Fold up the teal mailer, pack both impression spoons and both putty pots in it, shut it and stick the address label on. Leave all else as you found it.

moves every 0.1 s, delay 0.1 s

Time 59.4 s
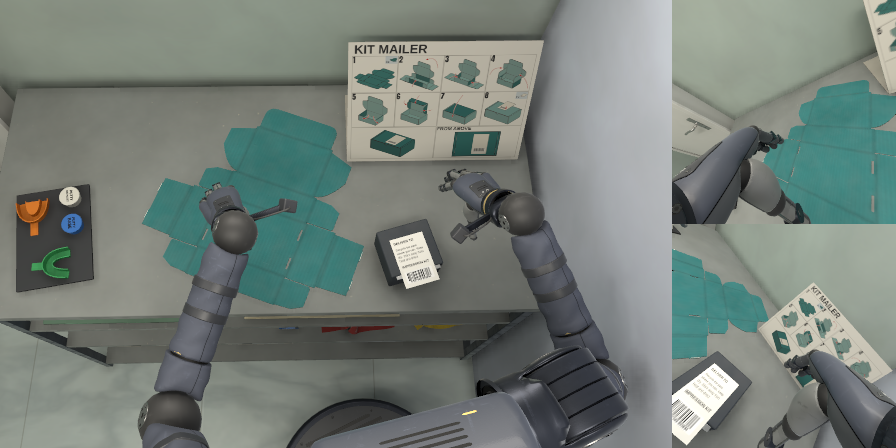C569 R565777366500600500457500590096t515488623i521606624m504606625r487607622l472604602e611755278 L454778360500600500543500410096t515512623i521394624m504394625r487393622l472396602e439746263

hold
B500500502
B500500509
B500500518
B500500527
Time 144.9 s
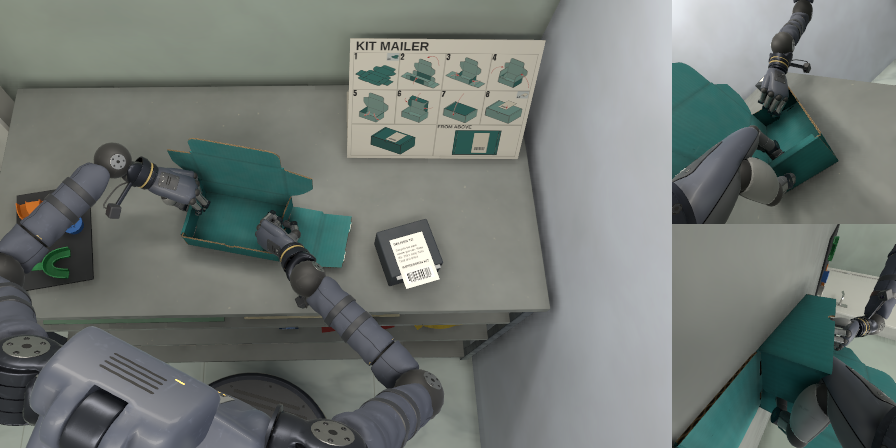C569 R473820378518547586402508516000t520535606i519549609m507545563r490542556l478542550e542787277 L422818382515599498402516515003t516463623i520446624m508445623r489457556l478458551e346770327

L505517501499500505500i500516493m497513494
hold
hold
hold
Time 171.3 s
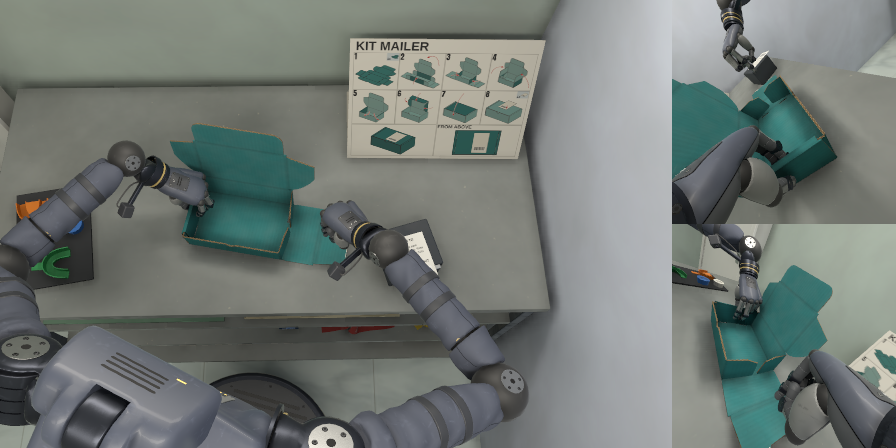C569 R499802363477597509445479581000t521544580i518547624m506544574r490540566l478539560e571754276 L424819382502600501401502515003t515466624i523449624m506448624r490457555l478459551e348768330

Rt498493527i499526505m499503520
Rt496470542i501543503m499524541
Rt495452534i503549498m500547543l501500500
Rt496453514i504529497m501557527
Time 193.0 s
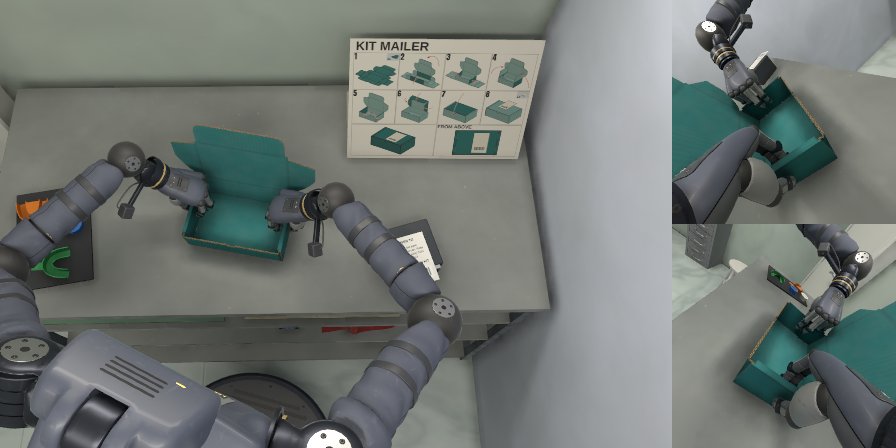C569 R475818372497600505402496521004t515537623i523555623m505556622r490544556l478541551e546757306 L424819382502600502401502516003t515466624i523449624m506448624r490457556l478459551e348768330

hold
hold
R502520501496502502500t502520493i499494498m500495498
R501519501496502503500t500501500i500499500m500499500r500500501l500499500
R501519502497501503500t500499500i500502500m500502500
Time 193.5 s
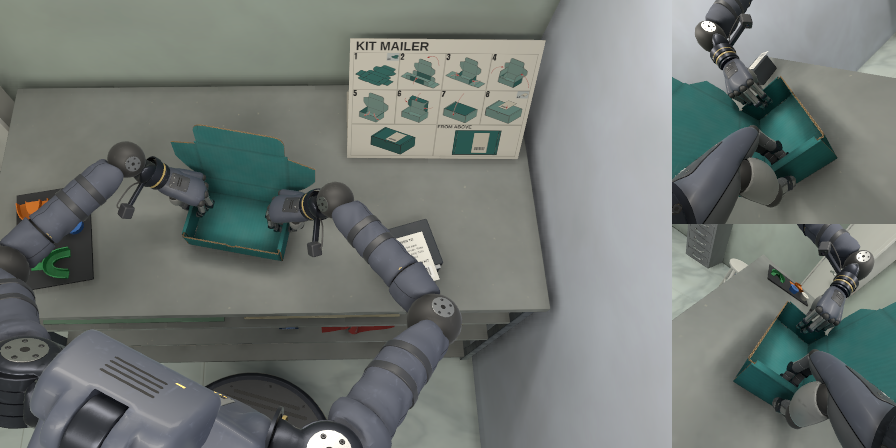C569 R475819372497600504402496521004t515536624i523555623m505556622r490544555l478542551e546757306 L424819382502600502401502516003t515466624i523449624m506448624r490457556l478459551e348768330

R501518502497501503500t500499499i500503500m500503500r500500501
Rt500499499i500505500m500505500
R502515501t500496499i500506501m500506501r500499504l501500501
Rt500496500i501505502m501505502r500498505l501499503
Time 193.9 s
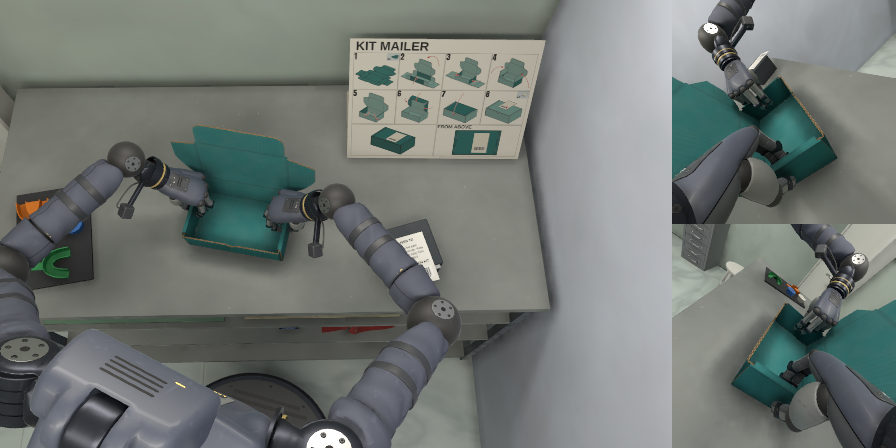C569 R474819372494600505403493522013t515531624i523558623m505559622r490543554l478541551e546758306 L424819382502600501401502516003t515466624i523449624m506448624r490457556l478459551e348768330

Ri501505502m501504502r500497509l501498507
R503515500m501503502r500498514
R504515500i500503500r500499514
Ri500502500r499500514l501500502
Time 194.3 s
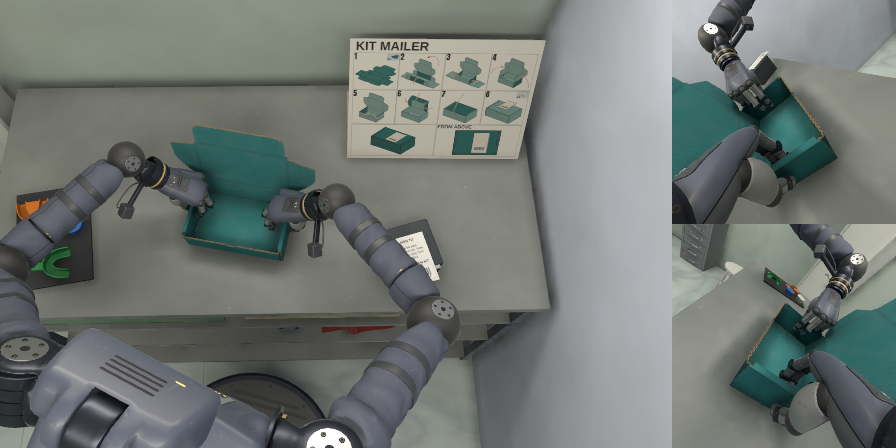C569 R474819373493600505403492522023t515527624i524564625m506565624r490540557l478539557e546758306 L424819382502600501401502516003t515466624i523449624m506448624r490457556l478459551e348768330

Rt500501500m500501500r499500512l501500502
R501518501r499501511
Rr500502512
Rr500502512
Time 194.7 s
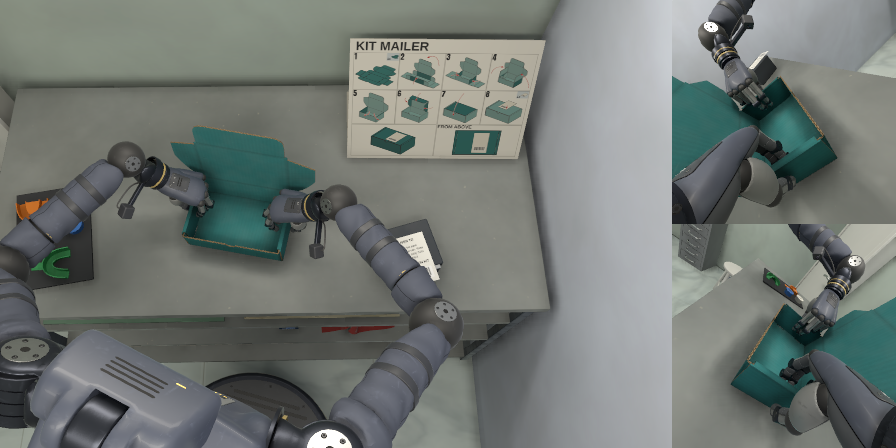C569 R475818372493600506403491522024t515527624i524566625m506566625r490539562l479539559e547758305 L424819382502600501401502515003t515466624i523449624m506448624r490457556l478459551e348768330

R501518501495499500500t500495500i500505500m500505500r500503513
R500518501496499504500
R499519502496499506500r499504512
R498519502496499505500r499505512
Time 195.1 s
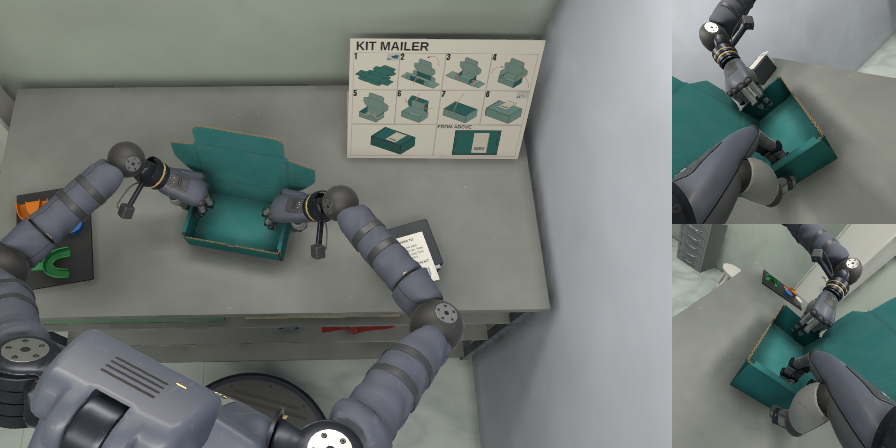C569 R475818372489599507403488522031t515524624i524570625m506570625r490538565l479539560e547759304 L424819382502600501401502515003t515466624i523449624m506448624r490457556l478459551e348768330

R498518502496499503500
R498513502495499499500
R498507502494499496500
R498503502
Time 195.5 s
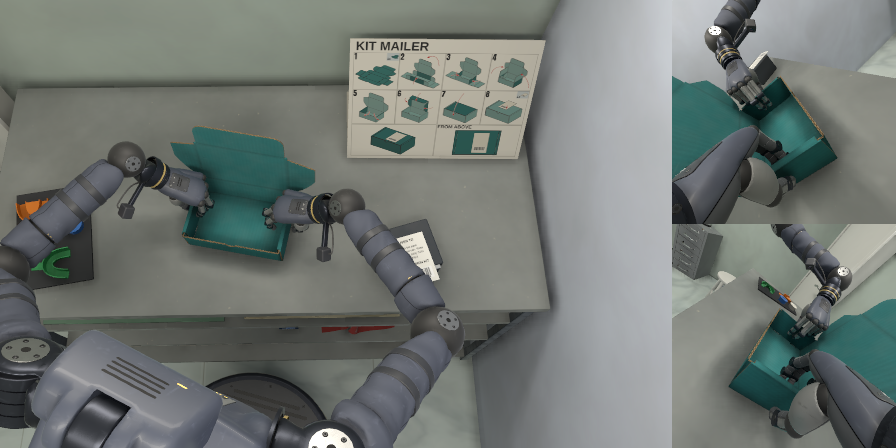C569 R475818372484598508404482522033t515523624i524571625m506571625r490540567l479539560e548761302 L424819382502600501401502515003t515467624i523449624m506448624r490457555l478459551e348768330

R499502501r499504508
R499503500r500503507
Rr500502504
R499505501
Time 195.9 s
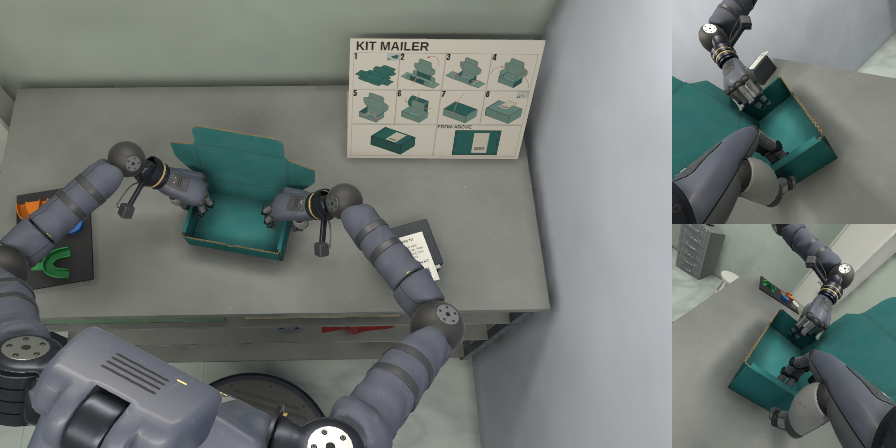C569 R475816373486599505403486522034t515523624i524571625m506571625r490543574l479539560e547760304 L424819382502600501401502516003t515466624i523449624m506448624r490457555l478459551e348768330

Rr500500501 L498513500
R499504501r500500499 L499513500498500500500t503474489i497511495m499511494
R499501501r500499499 L499514501498500497500t501494498i499503499m500503499
R500494501r500499499 L499514502497500494500t500501500i500499500m501499500
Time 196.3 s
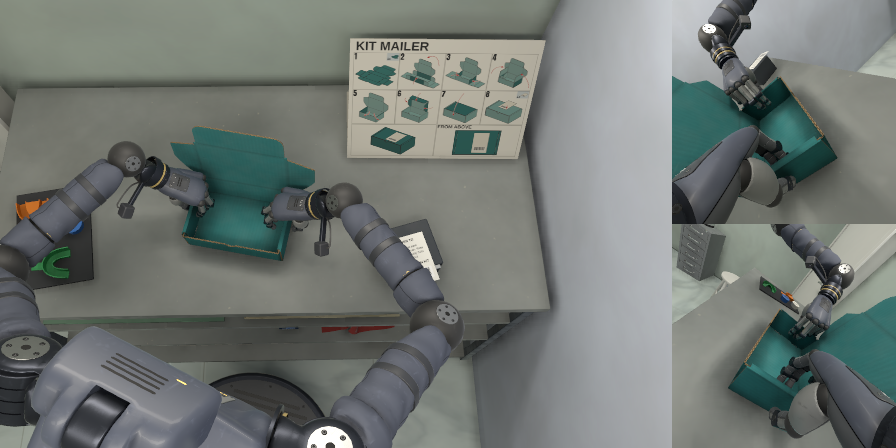C569 R474816372486599504403486522034t515523624i524571625m506571625r490543573l479539560e547759304 L424819382503600501401503516003t515467624i523449624m503449624r490457555l478459551e348768330

R501484501499500499500r500499498 L500514501497499492500t500501500i501497500m502497500
R504476501r500499496e509484502 L500513501497499492500t500501499i501496500m501496500r500500501
R506472501500500502500r500499496 L499512501497500493500t500501499i501492500m500492500r500501502l500500501
R507474501501500505500 L499512501497500495500t500508499i500484501m500484501r500501504l501502503
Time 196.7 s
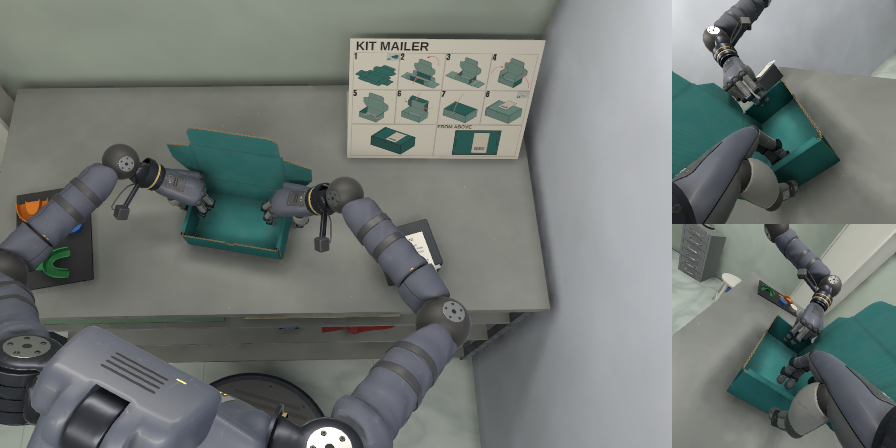C569 R475808372487599504403487522034t515523624i524571625m506571625r490541570l479539560e550756304 L425819382514599500402514516013t515474624i524446624m506445624r490457554l478459551e347770328

R505485501r500500498 Lt500508500i500485501m500486501r500503510l501502505
R501497502r500500498 L499513500t500507500m501491501l501501503
L498514501t500499501r500502515l501501505
Rr500499499 L498515501r499500514
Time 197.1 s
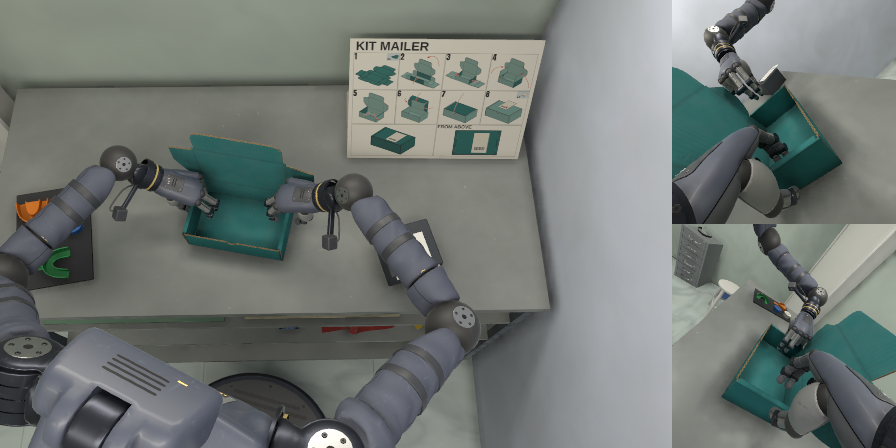C569 R477802371483598505404482522034t515523624i524571625m506571625r490541567l479539560e553754302 L425819382518598501403518516037t515482624i524430625m506430625r490459557l478461555e347771327

Rr500499499 L500515501t500496500m500499500r499499514l501500504
Lr499499513
Lr500498513
R502502503 L503517500r500498513
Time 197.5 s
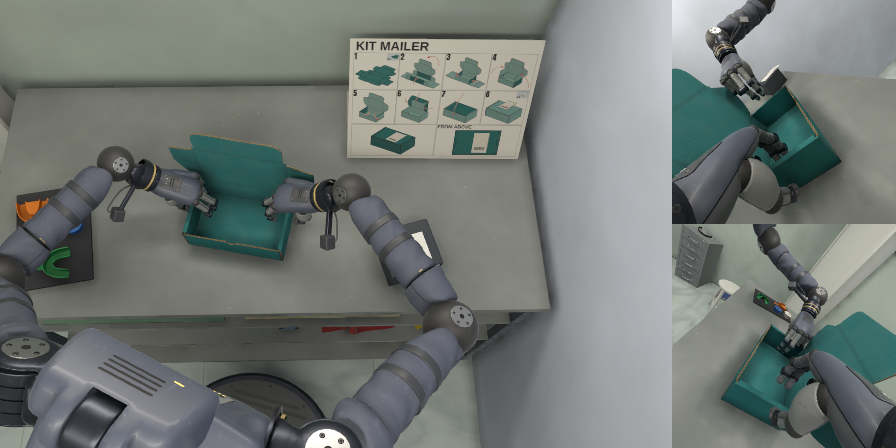C569 R476802371483598505404483522034t515523624i524571625m506571625r490540566l479539560e552754303 L424819382519598502403518515033t515478624i524429625m506429625r490461562l479461559e347771327

Lr500498513
Lr499498514
Lr499497514
hold
R502503505 Lr500496514
R502503506 Lr500496515
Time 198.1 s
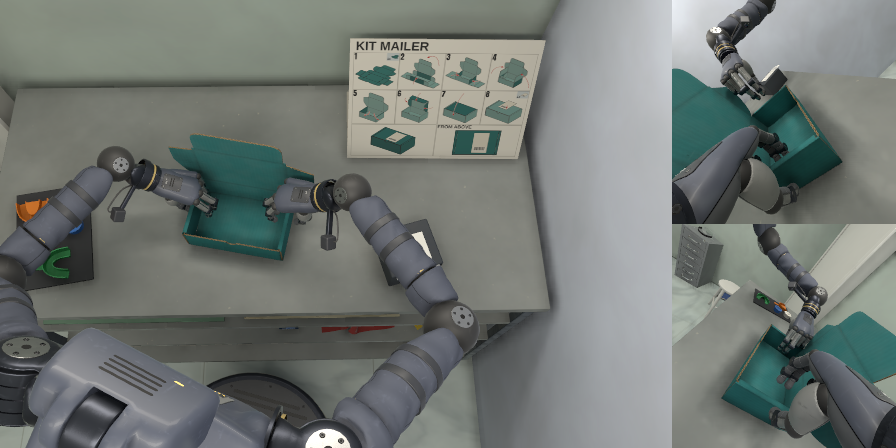C569 R477802371483598505404483522034t515523624i524571625m506571625r490540566l479539560e553754303 L425819383519598502403519515033t515478624i524429625m506429625r490461563l479461560e347771327

hold
Lr499496515
hold
L502517499r498495515
R508496502498502505500t500494500i500506500m500506500 L502517499495501504500t500496500i500504500m500504500r499498506
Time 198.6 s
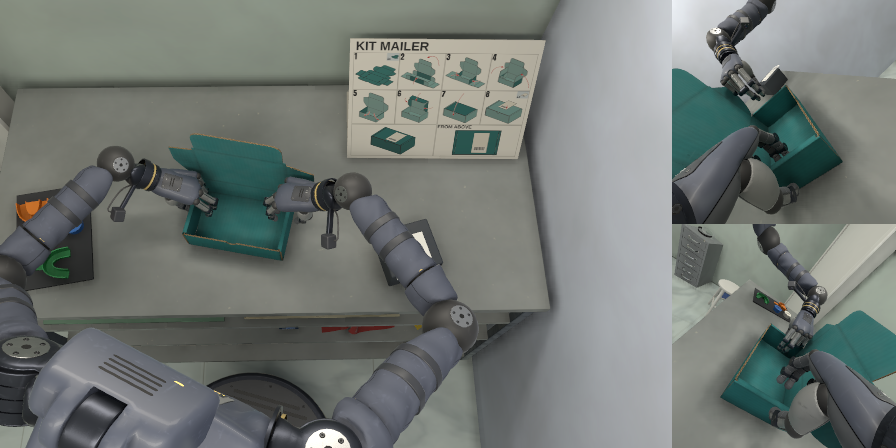C569 R477802372483598505404483522034t515523624i524571625m506571625r490540566l479539560e552754303 L425818383519598502403519515033t515478624i524429625m506429625r491461564l479461560e347771327

R522481499495506516500 L501516499496501507500r500499503
R532470498494510523500 L500515499497501509500t500496500i500504500m500504500r500500502
R530468501493513525500 L499514499497500508500t500496500i500504500m500504500
R520469507491515524500e512506480 L499513499496500506500m500504500
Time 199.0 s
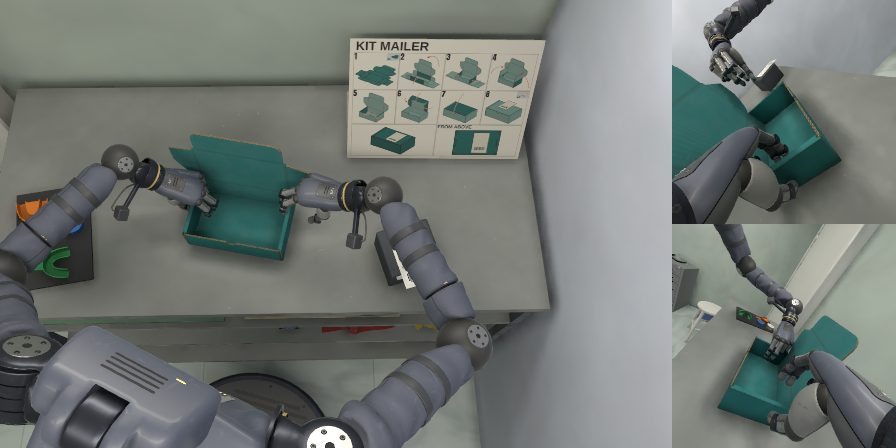C569 R486792370460592502414462533045t515517624i524577625m506577625r490540566l479539559e558756295 L425819383512599502402511515025t515473624i524434625m506433625r490460561l479461560e347770328

R509471514489517523500 L498512500496501505500t500501500i500504500m500504500
R501473519488518521500 L497512500497501504500t500502500i500504500m500504500
R496475522487518520500 L497512500498500504500i500504500m500504500
R494475524487518519500 L497512500498500504500i500504500m500504500
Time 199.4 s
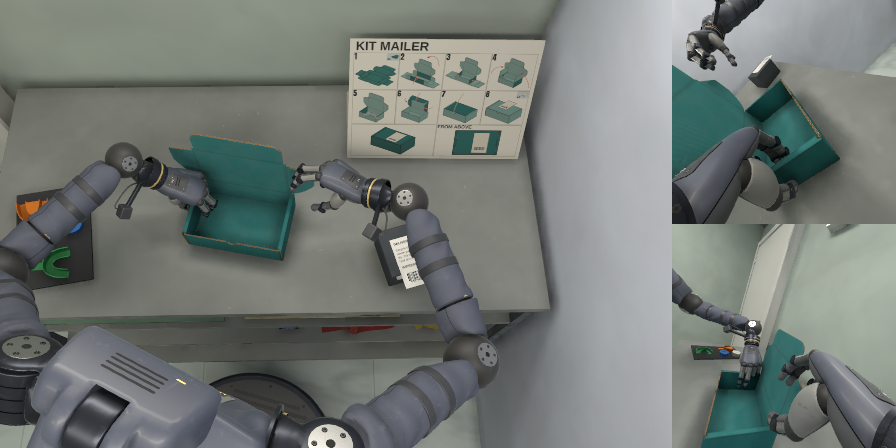C569 R488779376433574502441445560045t515517624i524577625m506577625r490540566l479539559e561759289 L424819383507600502401506515020t515474624i524439625m506439625r490460561l479461560e347769329

R493476524487518519500 L497511500497500504500i500504500m500504500
R492476524487519519500 L497511499497500504500i500504500m500504500
R492477524488519519500e501496502 Li500504500m500505500
R487486521494513515500e494503505 Li499504500m500505500
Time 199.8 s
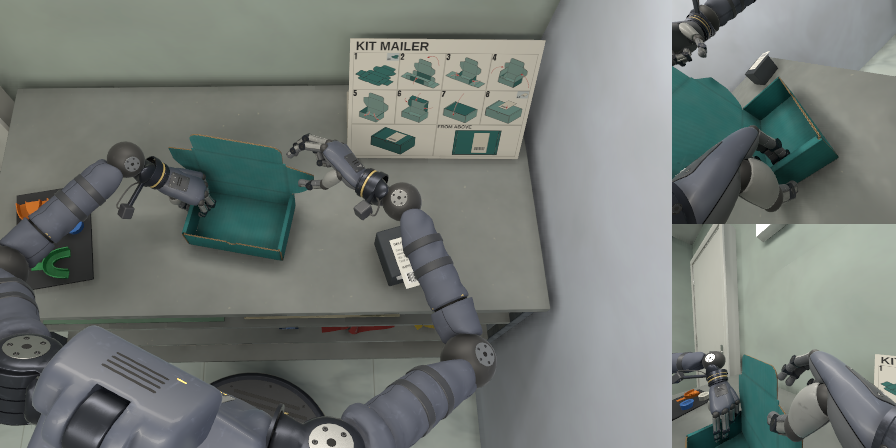C569 R484767386416554510477448582045t515517624i524577625m506577625r490540566l479539559e560760289 L424819383503600502401503515016t515474624i524444625m506444625r490460561l479461560e348768330

R476508516505502506500 Li499505500m500505500
R470520511514494499500 Lt500496500i499501500m500501500
R478518507517492497500 Lt501484496i499505497m499506496r500500503l500500498
R488512505518492497500 Lt503471490i497511494m499512492r500499501l500500497
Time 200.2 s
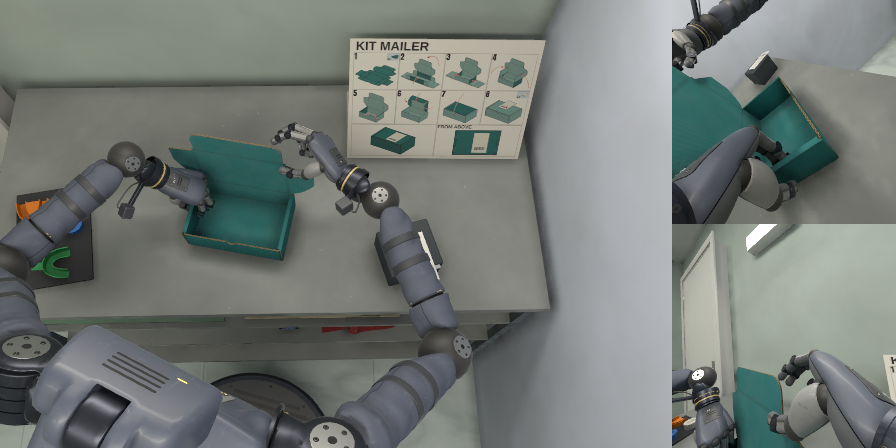C569 R476768391412545516483441579045t515517624i524577625m506577625r490540566l479539559e552767293 L424819383503600502401503515011t515474624i523447626m506447626r490460561l479461560e348768330

R492510503518491497500 Lt505464483i496517491m499517489r500499499
R494507502518490496500 Lt504466484m498516490r500499499l501499497
R496504499520489496500 Lt505465483i496517492m498517490r500499498
R498502497523488496500e486498513 Ll501499498
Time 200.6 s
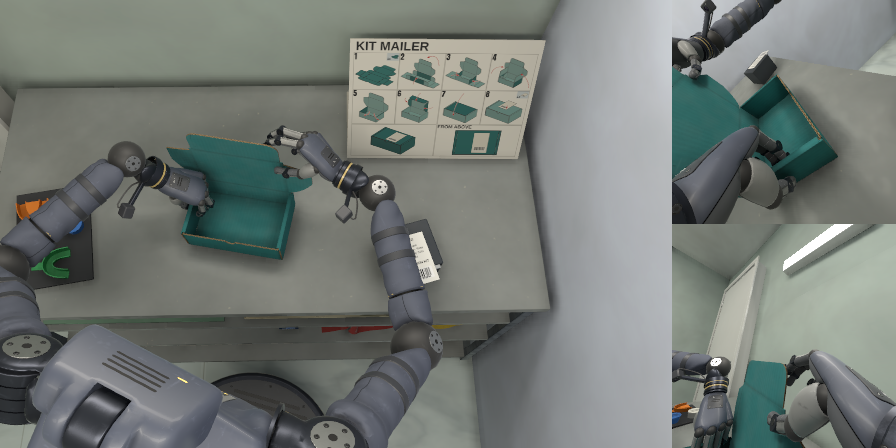C569 R472772392412546516469421553045t515517624i524577625m506577625r490540566l479539559e540774297 L424819383502600501401502515003t515467623i524449624m506449624r490458558l479460556e348768330

R499501496523488496500 Lr500499498l500500498
R499501496523490495500 Ll500500498
R498503495523493494500t497501500
R498504495523495494500t495502500 Lm499517491l500499498
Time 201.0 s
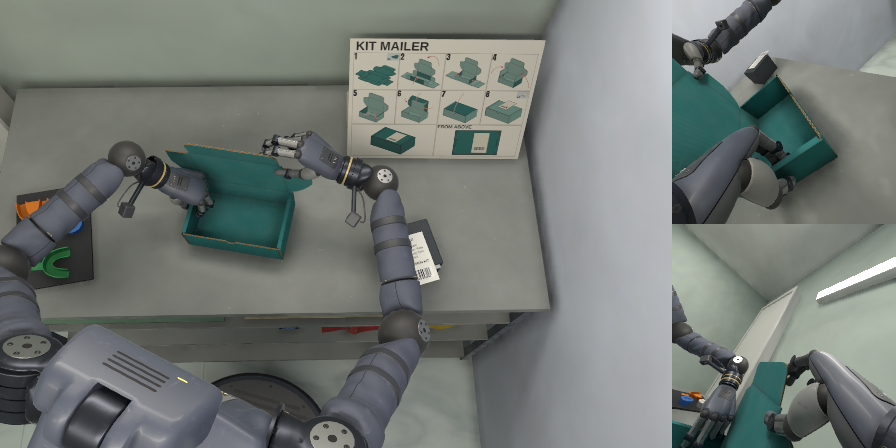C569 R471772390413545518458411519047t520516624i523578625m506577625r490540566l479539559e534773302 L424819383502600501401502515003t515467623i524449624m506449624r490457556l478460553e348768330

R498504495524496493500t495504500i501499500m500499500
R498505495523497493500t495509499i501496500m500496499r500501498l500500498
R499506495521498492500t494514498i500492500m500494499r500500497e503499499
R499508496519499491500m500494499r500500497l501500497e505499498
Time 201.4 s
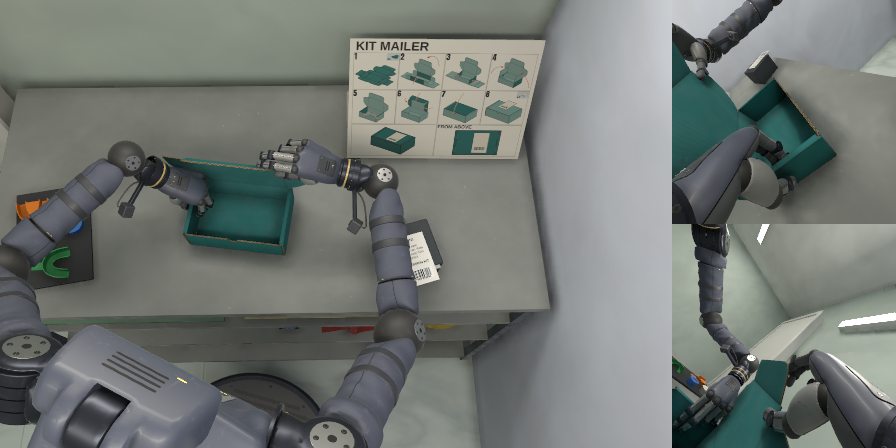C569 R471774387415544530450414487043t522519624i523579625m506574624r490540565l479539558e533774303 L424819383502600501401502515003t516467623i524449624m506449624r490457556l478459552e348768330

R499509496519499491500t494507499m500498500r500500497e505500497
R497513495518500490500t494499500i501495499m500502500r500500497l501501498
R497519495517504489500t495495501i502497500m500503501r500500497l500500498
R498524496513509491500t496493501i502498500m500503501r500500497l500500498
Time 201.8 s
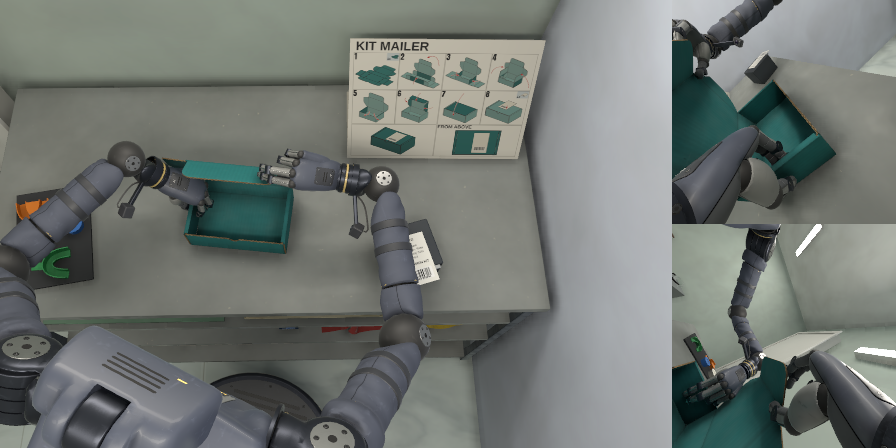C569 R471776385421544542441427466031t518528623i522577625m506572624r490540562l479540555e535775301 L424819383502600501401502515003t516467623i524449624m506450624r490457556l478459552e348768330

R500527498505514495500t498497500i501495500m500498500r500501499l500501499
R499527499503513495500t499493500i501498500m500503500r500500503l500500503
R499527498509508490500
R499526499509505490500t500495501i501499500m501501500
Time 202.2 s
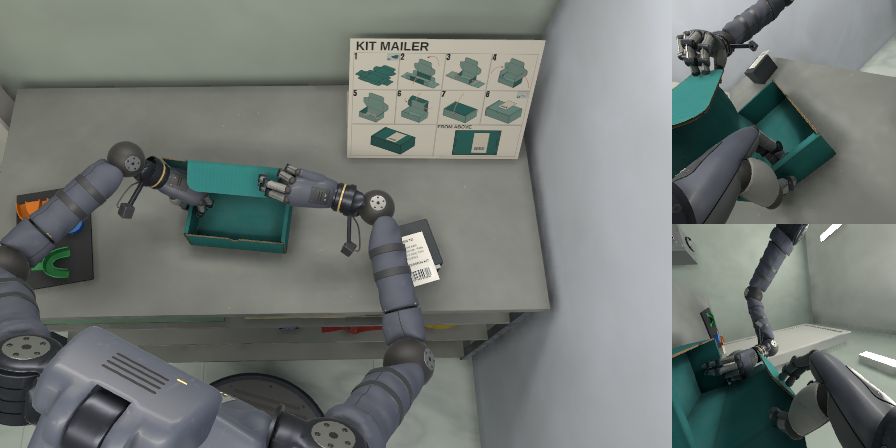C569 R471785384433544559430437468042t515520624i523577625m506578625r490540562l479540556e537782291 L423819383502600501401502515003t516467623i524449624m506450624r490457556l478459552e348768330

R499520502501505498500r500500502l500500502
R500503504495501504500i501498500r500500502e500499501
R500479505493492504500m500497500r500500502l500500502 Lt503464482i495518491m499515491l500499499
R504463507490486506500i500501500
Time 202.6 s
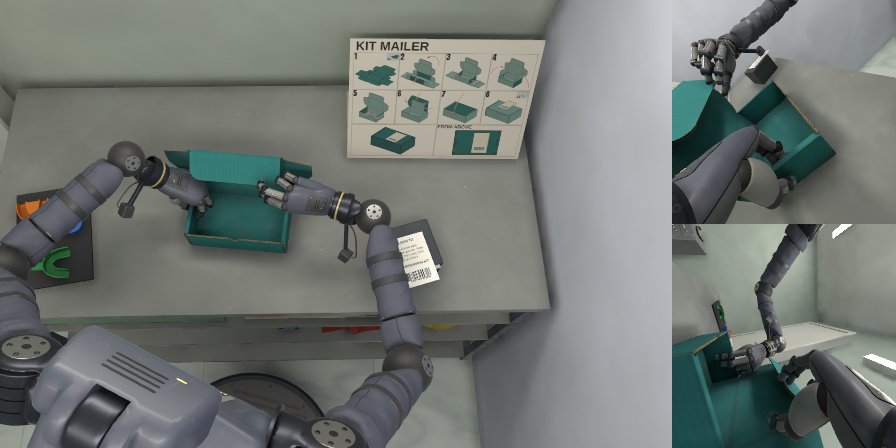C569 R471788384435544561428438468046t515517625i524576625m507580625r490540565l479539558e537784288 L424819383502600501401502515003t516467623i524449625m506450624r490457556l478459552e348768330

R510459509482486511500i499501500m500496500
R517464508479490512500
R526476503485495508500m500499500 L499510500
R532486498492499504500m500501500e515490498
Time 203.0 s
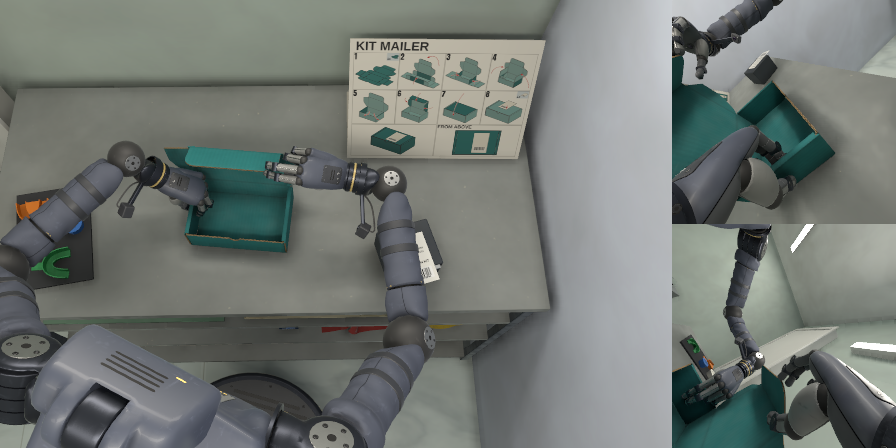C569 R476772385419545538444422473045t515517625i524577625m507575625r490540566l479539559e537774300 L423819383502600500401502515003t515467623i522448625m506449624r490457556l478458551e348768330

R534489497494501503500e518492494 Lt504465483i497518491m499516490
R527491498495501502500
R513496500
hold
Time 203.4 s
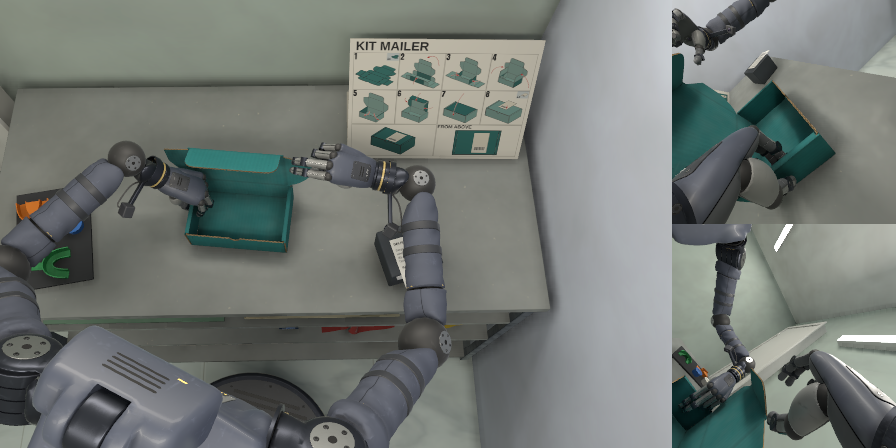C569 R489767383418545535446418480045t515517625i523577625m507577625r490540566l479539559e543771298 L424819383502600501401502515003t516467623i523449625m506450624r490457556l478458551e348768330

hold
hold
R500501502
R499500501
hold
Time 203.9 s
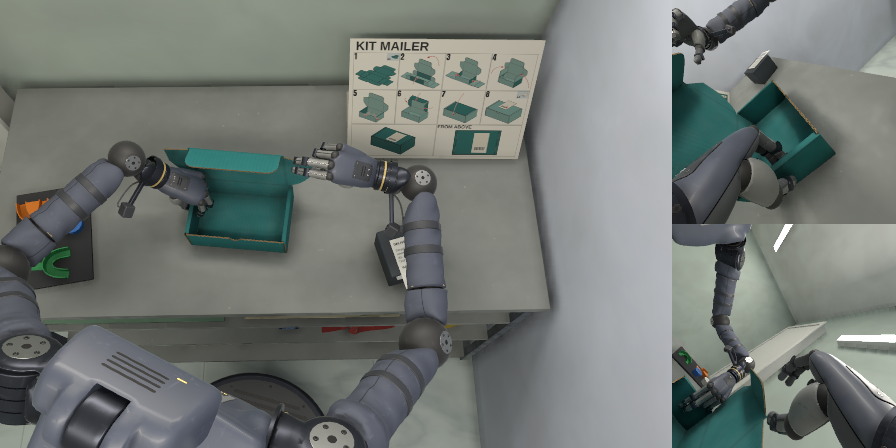C569 R489767383418545535446418480045t515517625i523577625m507577625r490540566l479539559e544771298 L424819383502600500401502515003t516467623i523449625m506450624r490457556l478458551e348768330

hold
R498504493491504493500
R496507484482509485500
R496509480479511482500
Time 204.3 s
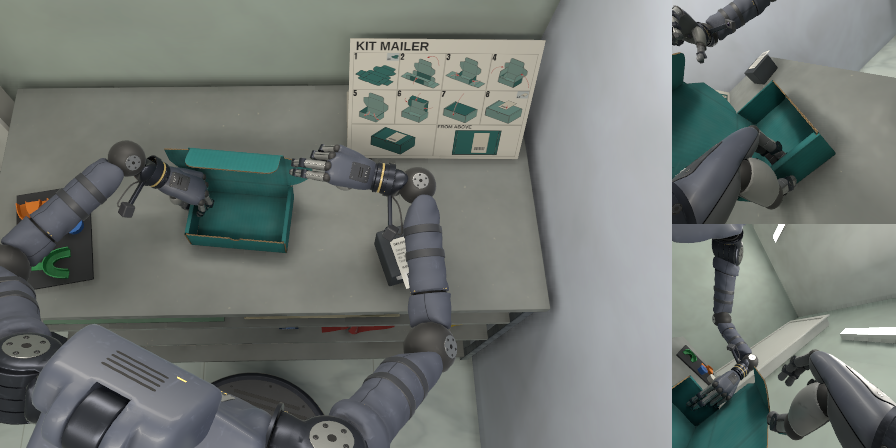C569 R488769381423554533440421489045t515517625i523577625m507577625r490540566l479539559e546771296 L424819383503600500401502515003t516467623i523449625m506450624r490457556l478458551e348768330

R496509480479511482500
R494509482480511482500e530472487
R493510483480511481500
R491513484479511481500
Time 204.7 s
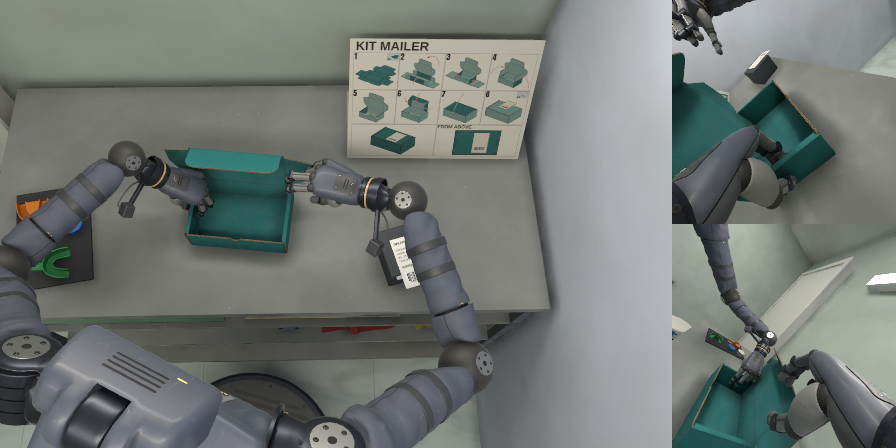C569 R487773372447581523421442522045t515517625i523577625m507577625r490540566l479539559e560763287 L424819383502600500401502515003t516467623i523449625m506450624r490457556l478458551e348768330

R487516486480512482500
R477522491482512483500
R468528496485512483500
R460533501489511485500
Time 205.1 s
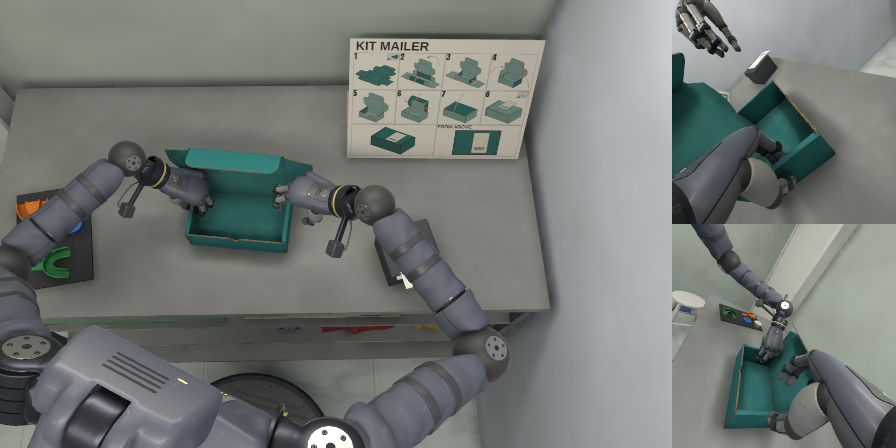C569 R480782365474596505416474548045t515517625i523577625m507577625r490540566l479539559e564752291 L424819383502600501401502515003t516467623i523449625m506450624r490457556l478458551e348768330

R456534504492510488500
R455535505494507490500
R457535505496503492500
R469538511500493493500
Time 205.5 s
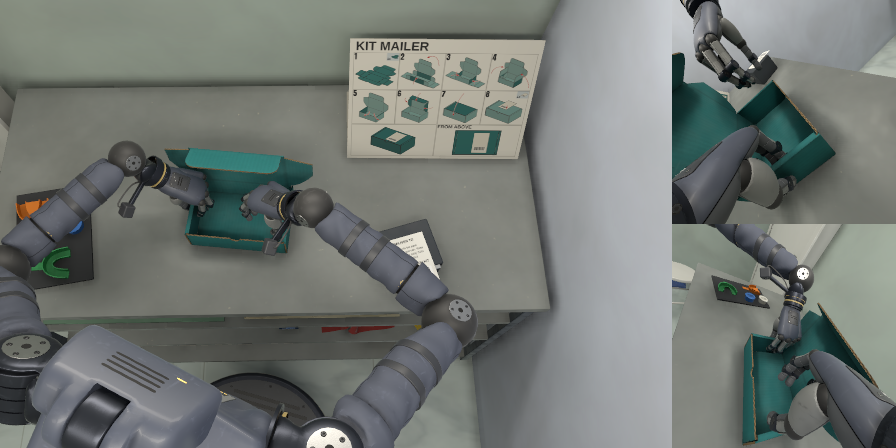C569 R462797366491600496420495560045t515517625i523577625m507577625r490540566l479539559e551752304 L424819383502600500401502515003t516467623i523449625m506450624r490457556l478458551e348768330

R482542518503483494500
R493548520504482496500
R498549517504487498500
R500540510503493499500e486514500
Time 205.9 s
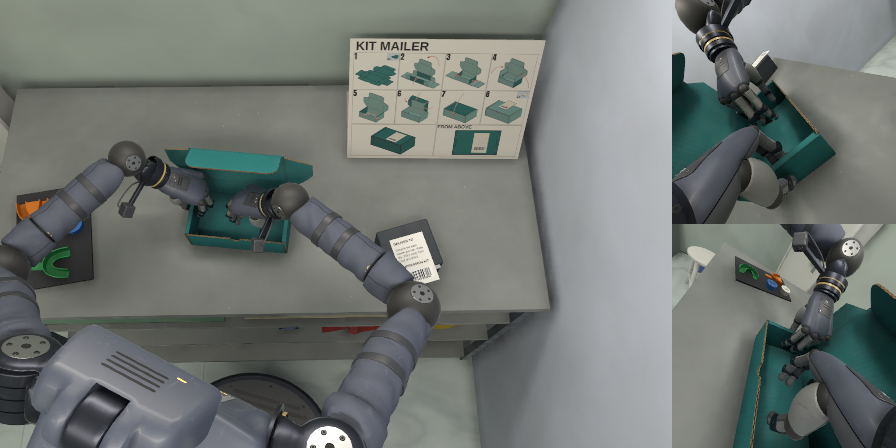C569 R456816372500600498409500542045t515517625i523577625m507577625r490540566l479539559e537758312 L424819383502600500401502515003t516467623i523449625m506450624r490457556l478458551e348768330

R500527505e493509499
R501519502e496507498
R501517500
R502518500
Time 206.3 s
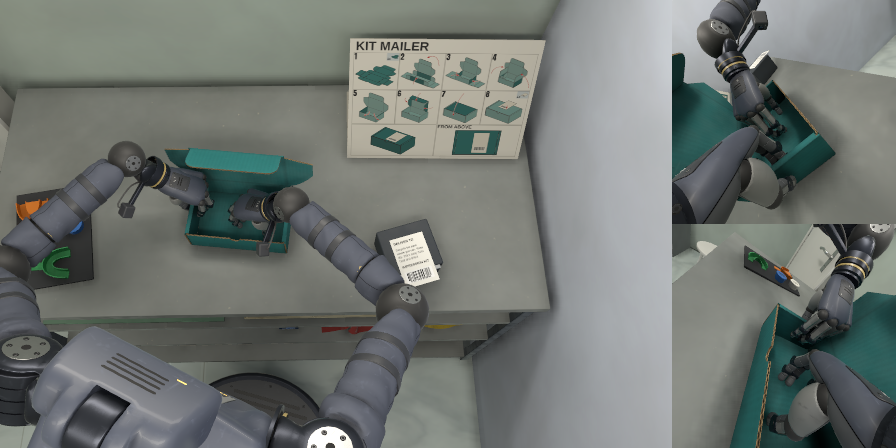C569 R455824375500600501408500539046t516515624i523577625m507576625r490540566l479539559e533762312 L424819383502600501401502515003t516467623i523449625m506449624r490457556l478458551e348768330

hold
Rt499503500m500501500
Rt499504500
hold
Rt499505500 Le503508495
Ri501501501m499502501 Le508516491
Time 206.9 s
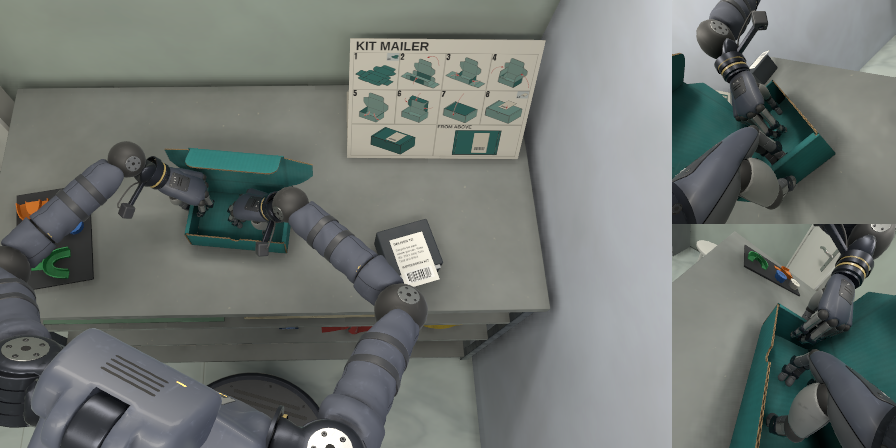C569 R455824375500600501408500539047t516514624i523576625m507576625r490540566l479539559e532762312 L424819383503600501401502515003t515467623i523449625m506450624r490457556l478458551e348768330

Rt498505500 Le511521489
Rt498506500 Le513522489
R502518499 Le515521489
Rt498507500m500501500 Le516520489
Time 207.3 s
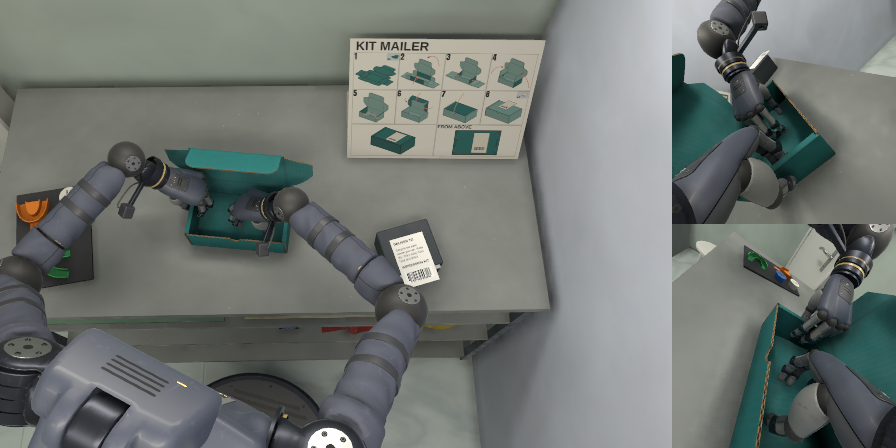C569 R455824375500600501408499539047t516515624i524576625m506577625r490540566l479539559e532762312 L424819382503600501401502515003t515467623i523449625m506449624r490457556l478458551e353775327

L498510500
hold
Rt497508500i500501500m501501500
R502518499m501500500
Ri500502500
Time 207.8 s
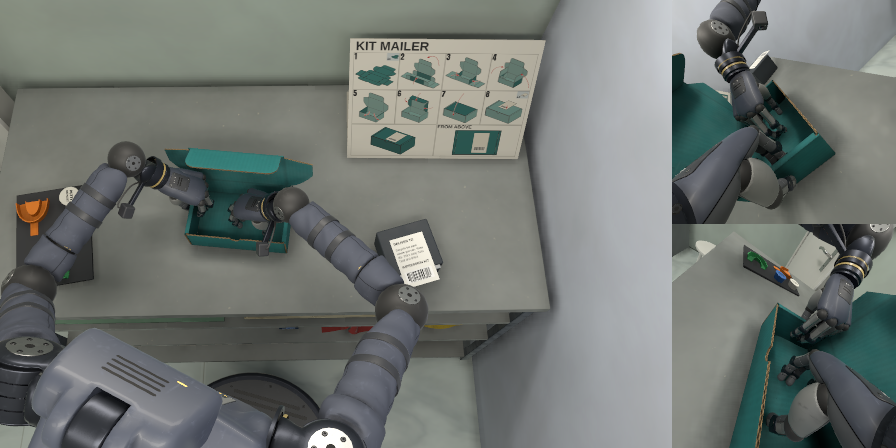C569 R455824375500600501408500539047t516515624i524577625m506578625r490540566l479539559e532762312 L424819382503600501401502515003t515467623i523449625m506449624r490457556l478458551e357780325

L498509500t504471487i497514493m499514492
Rt497508499 L498506499499495501500t501488497i499506498m500505498
Rt497509499 L497503498499490501500t500501500i499499500m500499500
L497500498498492501500t500501500i498498500m500498500
Rm500499501 L498497499t501503499i499497499m500498499
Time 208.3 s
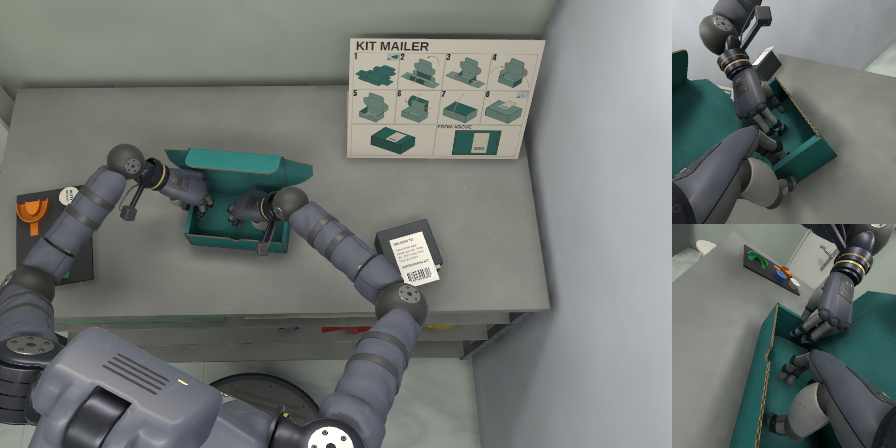C569 R455824375500600501408500539047t516515624i524577625m507578625r490540566l479539559e532762312 L424819382502600501400502510004t515468624i525448625m506449625r490457556l478458551e355781323

Rt496510500 L499493501500499499500t501504500i500497500m500498499
L499490503500500498500t500510500i500486500m500486499r500500503l500500502
L500484503499500495500t500516501i500479500m499477499r500502506l501502505
Rt496511499i499501501m500499500 L500477503499500492500t500511501i500482500m500480500r500501504l501503504
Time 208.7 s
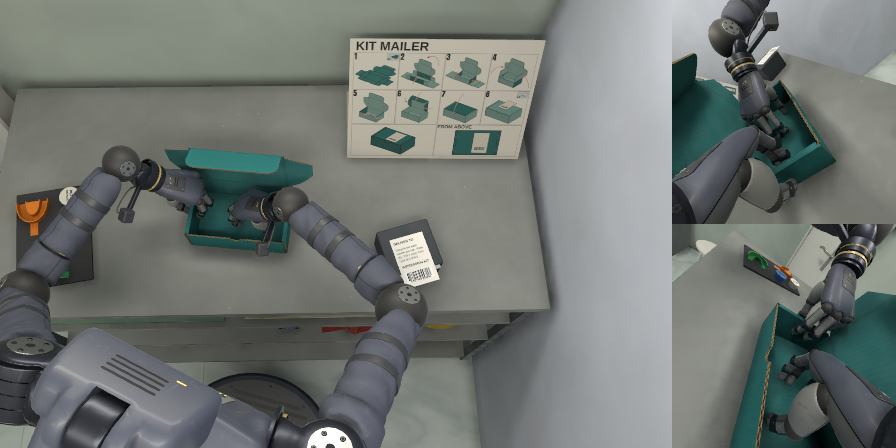C569 R455824375501600501408500539047t516515625i524577625m506578625r490540566l479539559e532762312 L423816381503600501400503505017t515473623i524441625m506441625r490457557l478458551e354780322

L496473503499500491500t500504501m500491501r500502505l501502504
L492473504498499491500r500501504l500500503
Rt496512498 L483480504492492492500r500502503l500500503
L474488504485483494500m500501500r500500502e487499489
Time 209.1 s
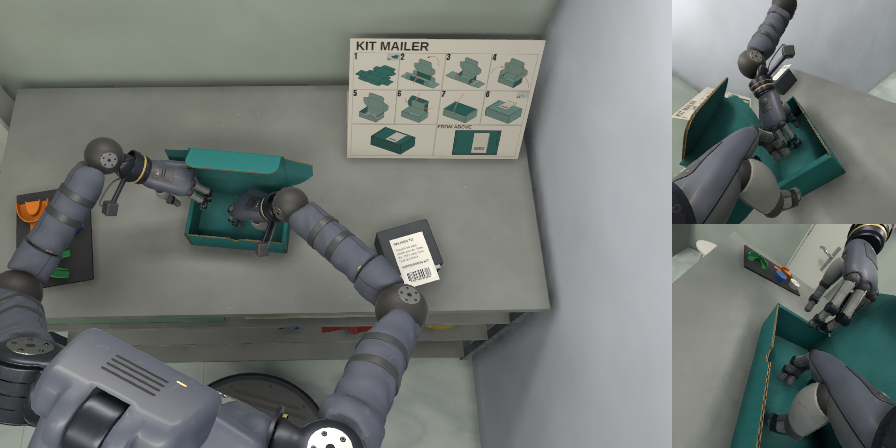C569 R455824374500600501408500539046t515516625i523577626m506577625r490540566l479539559e532762312 L422804381515599500401515504046t515483624i524423625m506422625r490459563l479461557e351778322

Ri501500500 L470493504481479495500r500500502
Rt497512498 L470494505480478494500l500500501
L473495508480478493500
L475497510481479492500
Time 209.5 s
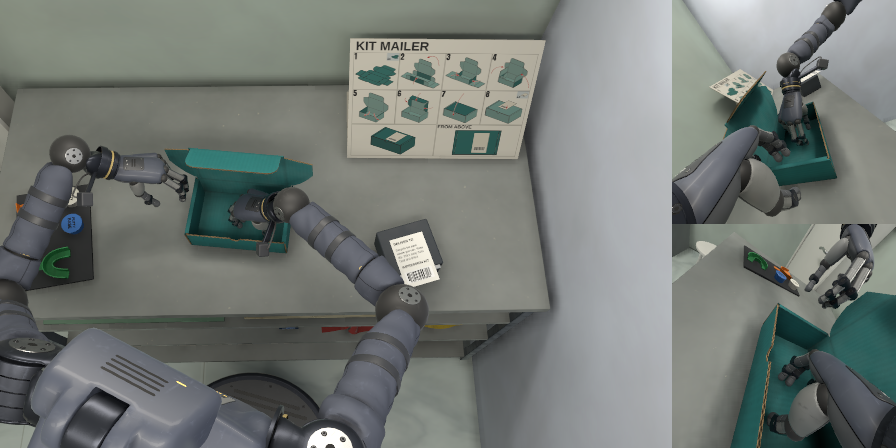C569 R455824374500600501408500539046t515516624i523578626m507577625r490540566l479539559e533762312 L411798381527594482407522472045t515483624i524423625m506423625r490460566l478461559e344778317

L479498514482479490500
Rm500501500 L482499517482479488500
L485501520483479486500
L487502522484480486500
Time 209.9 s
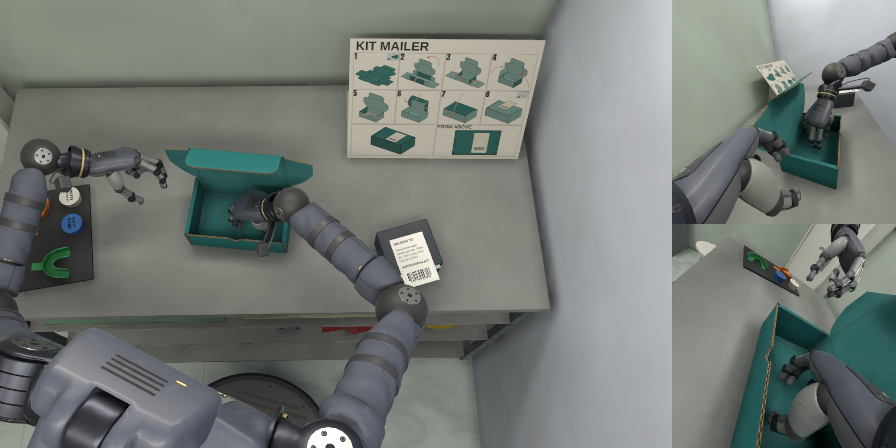C569 R455824375500600501408499539044t514518624i524577625m507576625r490540566l479539559e533762312 L402796385549582469425522438045t515483624i524423625m506423625r490460566l478461559e341778312

L489503524485480485500
Rm499501500 L490503524485479485500
Ri500499500 L494505523485479484500
Rt499507500 L498508522486480485500
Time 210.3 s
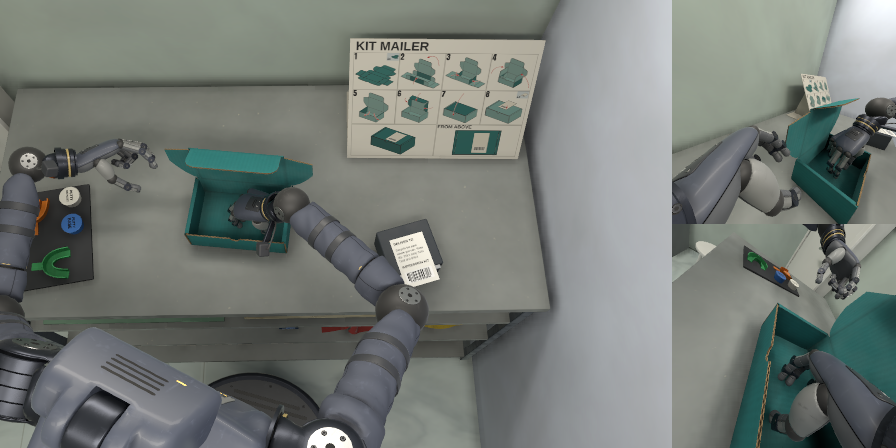C569 R455824375499600501408499539043t514519624i524577625m506577625r490540566l479539559e533762312 L398795393575560472452519414045t515483624i524423625m506423625r490460566l478461560e344782310

L514515517489485488500
Rt500506500 L530521510492490492500
R502518499499500500500m501500500 L537519503496495496500
Rt500505500 L534511496499498499500
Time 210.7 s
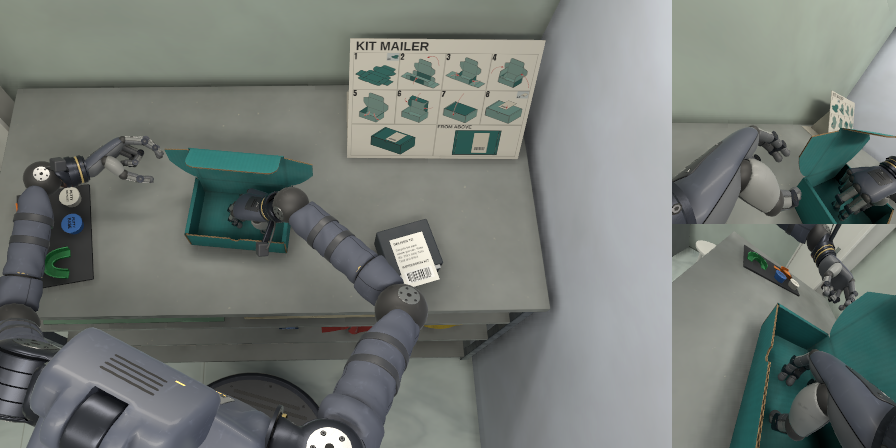C569 R455824375500600501408500539043t513519624i524577625m506577625r490540566l479539559e533762312 L404799400589541482476510403045t515483624i524423625m506423625r490460566l478461560e351788307

L520505483500498501500
Rt500504501 L505503471500497501500
Rt500504501m500499501 L501502472500496500500
Rt501503501 L506502478499496499500i500502500
